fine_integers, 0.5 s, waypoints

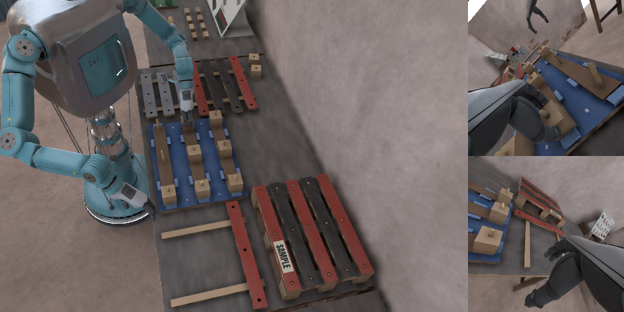R 580 -360 147, 0 0 -100, 98 20 0, 82, tips 15 -2 125, 21 95 126, 4 95 126. L 412 119 76, 2 0 -100, -69 72 -2, 44, tips 15 -16 124, 21 -76 125, 4 -76 126. Base. Camera 1136 -761 1245, -30 55 -78, 85 53 5
57978,-35987,14722,-19904,-24300,-18,8200,1464,-217,12468,2100,9481,12567,354,9485,12553,41159,11938,7625,-11718,28985,-176,4449,1510,-1641,12430,2139,-7612,12496,365,-7567,12585,0,0,0

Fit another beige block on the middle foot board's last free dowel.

57982,-35991,14718,-19904,-24301,-18,8234,1470,-206,12471,2096,9502,12563,358,9506,12553,41087,11919,7519,-11715,28980,-165,4684,1505,-1501,12423,2143,-7695,12498,379,-7636,12576,14,-10,-1
